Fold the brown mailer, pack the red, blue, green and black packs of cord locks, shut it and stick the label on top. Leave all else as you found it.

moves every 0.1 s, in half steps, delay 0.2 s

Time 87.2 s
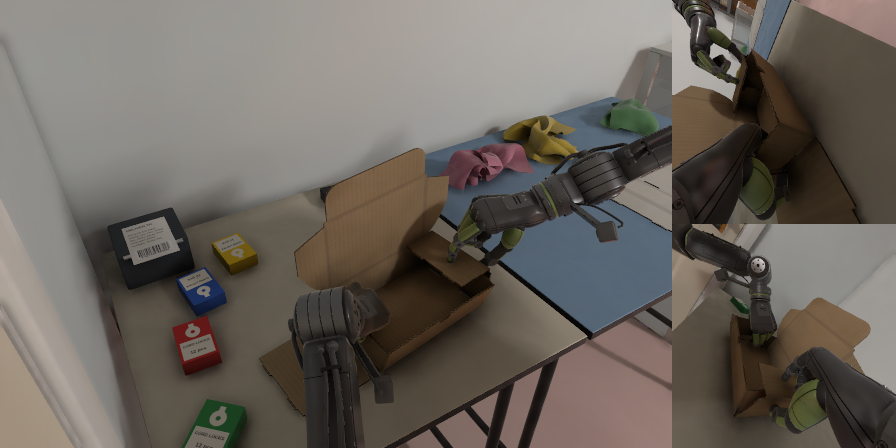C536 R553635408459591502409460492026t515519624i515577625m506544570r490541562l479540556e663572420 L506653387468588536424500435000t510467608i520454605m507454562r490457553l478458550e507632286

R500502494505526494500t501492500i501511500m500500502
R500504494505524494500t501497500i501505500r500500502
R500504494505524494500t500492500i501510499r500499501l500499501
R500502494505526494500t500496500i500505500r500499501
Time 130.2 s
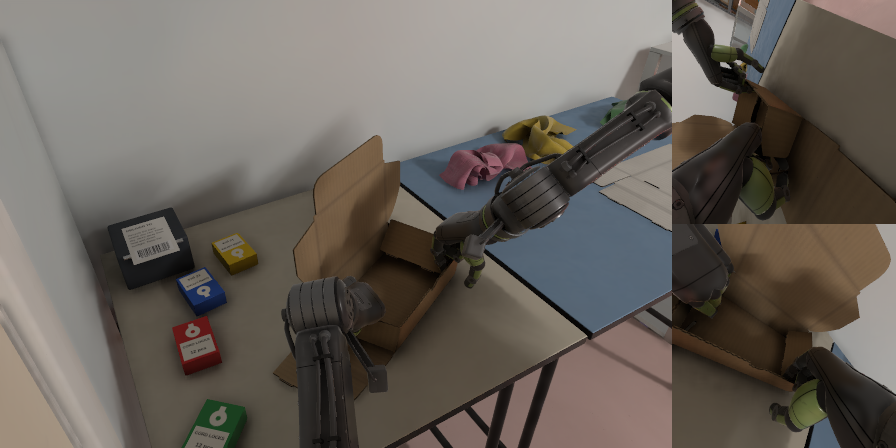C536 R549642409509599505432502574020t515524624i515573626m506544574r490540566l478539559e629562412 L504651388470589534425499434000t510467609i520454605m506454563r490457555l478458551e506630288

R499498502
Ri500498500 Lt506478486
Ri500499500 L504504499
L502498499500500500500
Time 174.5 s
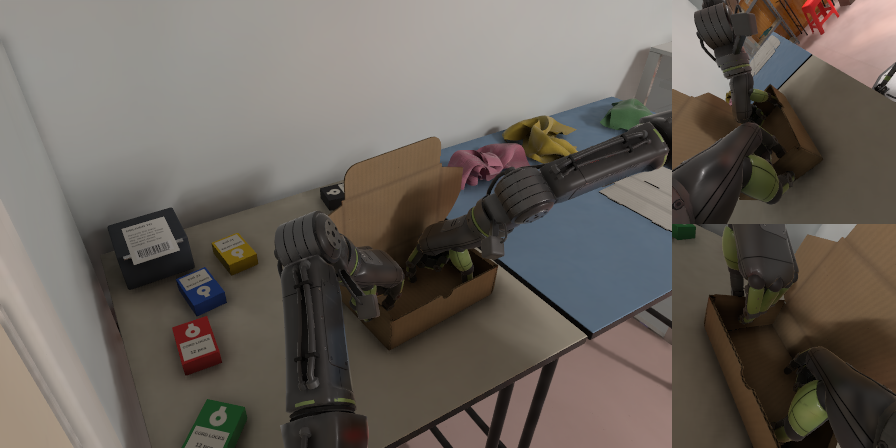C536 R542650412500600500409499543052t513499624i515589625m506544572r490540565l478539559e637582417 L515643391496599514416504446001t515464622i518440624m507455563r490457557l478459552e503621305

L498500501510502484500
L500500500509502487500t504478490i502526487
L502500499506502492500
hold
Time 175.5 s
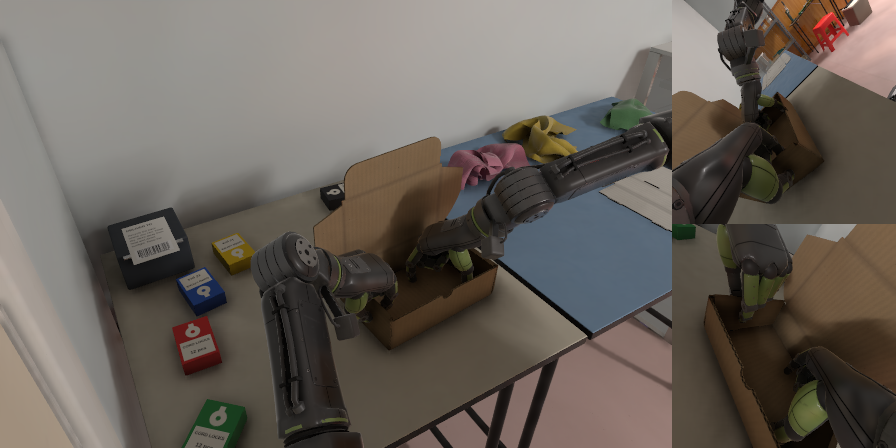C536 R542650412499600500409499542053t513499624i515589625m506544572r490540565l478539559e637582417 L515643391509597523416520449001t515463622i518439625m507455563r490457556l478458551e504624302

L499506496511504482500t503487496i499518493
L496508499511502482500t505488496i503517493
L496514501510502484500t505489497
L498520501t504491497
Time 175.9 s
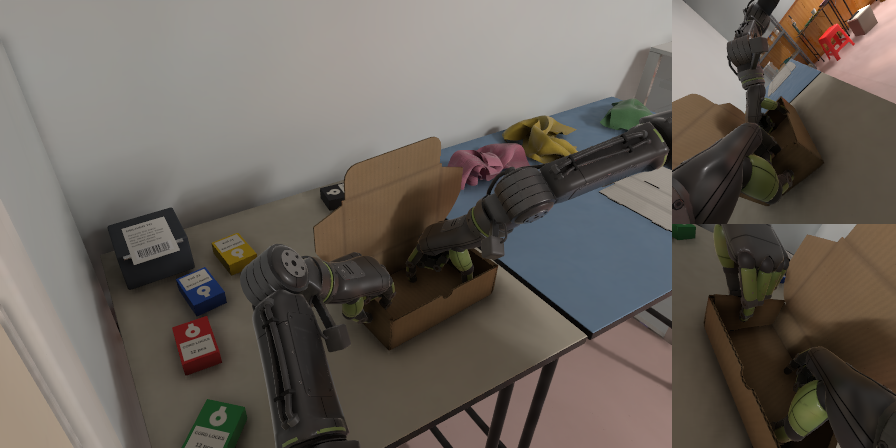C536 R542650412499600500409499542052t513499624i515589625m506544572r490540565l478539559e637582417 L515643390518594528418530452001t515463622i516439625m507455562r490457556l478458551e505626301

L501526502
L501530502
L501532502t502489497i502516494
hold
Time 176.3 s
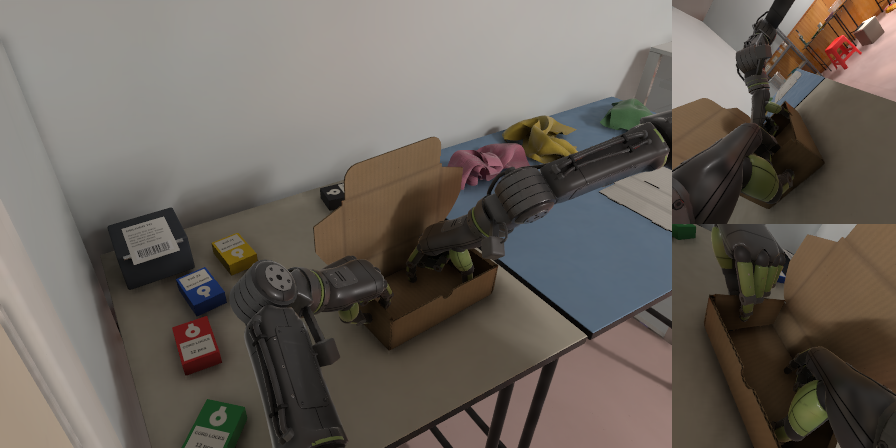C536 R542650412500600500409500543052t513500624i515590625m506544572r490540565l478539559e637582417 L515643391525591533419538455001t515463621i516439625m507454562r490457556l478458551e506627301

hold
L501534502t502491498i502513495
L501536502t502493498i502512495
L501540502t501494499i501511496
L501544502t501495499
L501546502i501510496
L501548502t501495499i501510497
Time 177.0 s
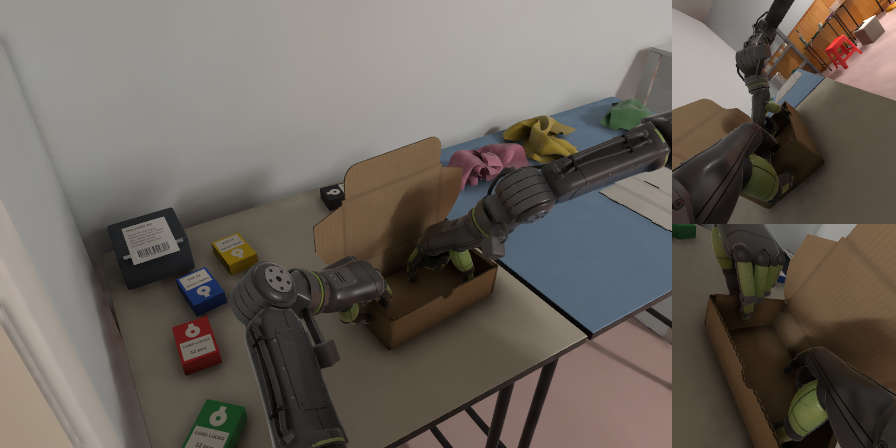C536 R543650412500600500410500543052t513500624i515591625m506544572r490540565l478539559e637582417 L515643391525591534419539455002t515463621i516438625m507453562r490457556l478458551e506628301

hold
hold
Lt501496499
Li501509497
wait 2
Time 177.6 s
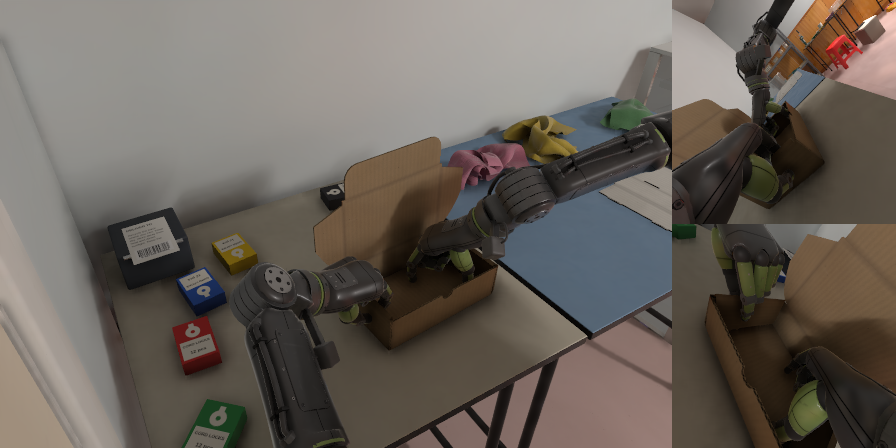C536 R543650412500600500410500543052t513501624i515591625m506544572r490540565l478539559e637582417 L515643391525591534419539455002t515463622i515438625m507453562r490457556l478458551e506628301

L502548501
L503548503
L508548506493500498500
L511548509t501496500i501507498
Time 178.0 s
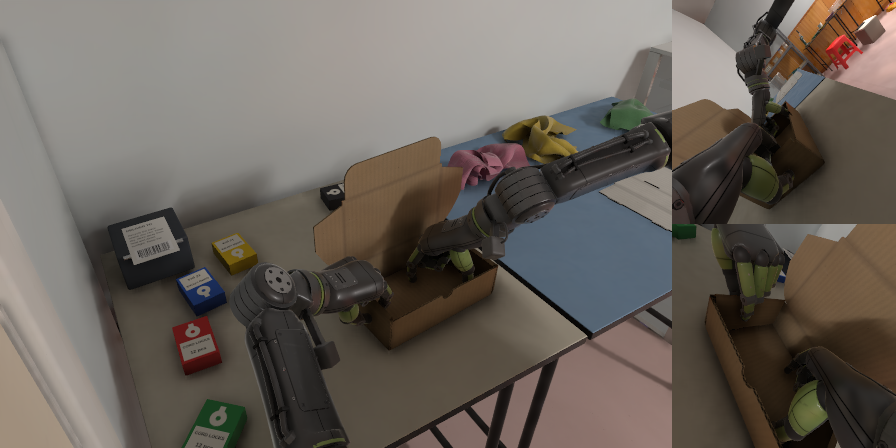C536 R543650412500600500410500543052t513501624i515591625m506544572r490540565l478539559e637582417 L515643391525591534419539455003t515464622i515438624m507453562r490457556l478458551e507628301

L514548510t501496500
L514548510
Ri501500500 L513546509
hold
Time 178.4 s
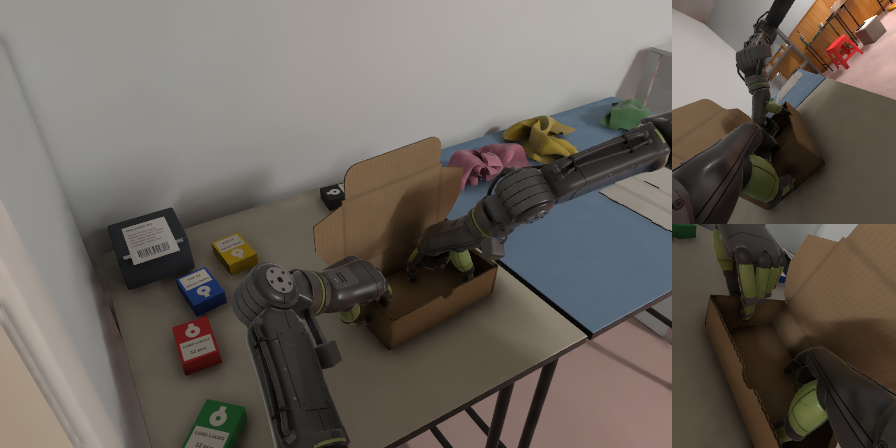C536 R542650412500600501410500543052t512500624i514590625m506544572r490540565l478539559e637582417 L515643391525591534420539455004t515467623i516442623m507454561r490457556l478458551e507628301

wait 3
L511540507t502485496i501508497m500502502r500500501l501501501
L511536507t503477491i503516493
L509530508t503476491
L509526508i503515493r499500499
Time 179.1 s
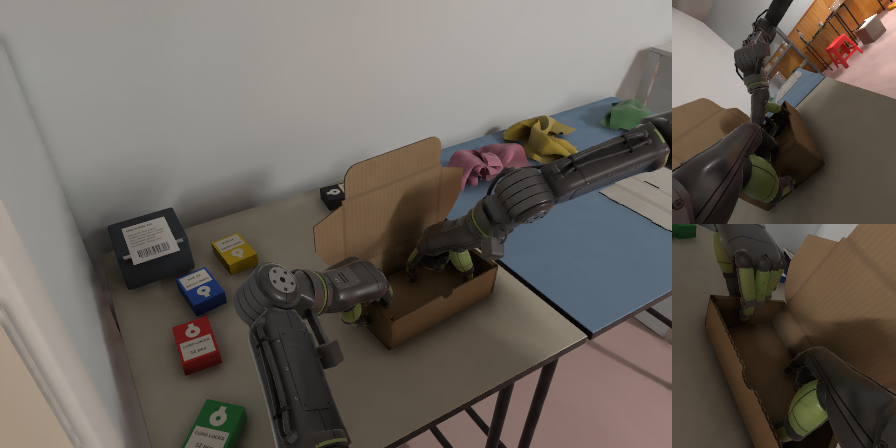C536 R542650412500600501410500543052t512500624i514590625m506544572r490540565l478539559e637582417 L516644391525591534420539455003t514468623i517445623m507454561r490457556l478458551e507628301

L509524508m500501501
hold
L509526508l500499499
L509530508
